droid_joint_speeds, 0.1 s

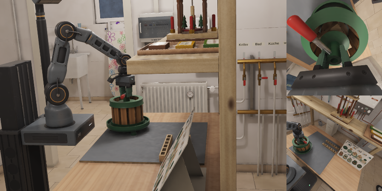R joints -31 8 119 0 53 146, 375 193 214, 0 0 -100, -91 42 0, 32. Torso joints 585. Base. Camera 874 -1728 657, -20 95 -22, 98 19 -6

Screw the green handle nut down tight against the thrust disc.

[0.00, 0.01, -0.01, 0.00, 0.00, 0.00, 0.36, 0.000, 0.000, 0.000, 0.00]
